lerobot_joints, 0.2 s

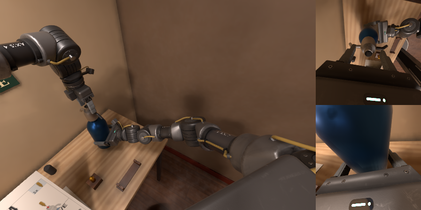R joints 49 9 -90 59 6 3 -123, 638 95 74, 52 79 -31, 84 -55 0, 96. L joints 106 0 -119 59 -73 28 -89, 636 90 300, 1 0 -100, -85 -53 0, 70. Torso joints 783. Base. Camera 126 -31 741, 65 -27 -71, -39 -92 0
{"right_j1.pos": 48.9, "right_j2.pos": 8.8, "right_j3.pos": -89.8, "right_j4.pos": 58.7, "right_j5.pos": 6.0, "right_j6.pos": 3.1, "right_j7.pos": -123.2, "right_grip.pos": 87, "left_j1.pos": 106.1, "left_j2.pos": -0.3, "left_j3.pos": -118.5, "left_j4.pos": 58.6, "left_j5.pos": -73.4, "left_j6.pos": 28.2, "left_j7.pos": -88.8, "left_grip.pos": 64, "t1.pos": 783.5, "forward.pos": 0.0, "left.pos": 0.0, "turn_left.pos": 0.0}

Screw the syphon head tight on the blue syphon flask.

{"right_j1.pos": 48.9, "right_j2.pos": 8.8, "right_j3.pos": -89.8, "right_j4.pos": 58.8, "right_j5.pos": 6.0, "right_j6.pos": 3.1, "right_j7.pos": -123.1, "right_grip.pos": 78, "left_j1.pos": 106.4, "left_j2.pos": -0.3, "left_j3.pos": -119.4, "left_j4.pos": 59.0, "left_j5.pos": -72.8, "left_j6.pos": 28.8, "left_j7.pos": -56.3, "left_grip.pos": 64, "t1.pos": 783.7, "forward.pos": 0.2, "left.pos": 0.0, "turn_left.pos": 0.0}
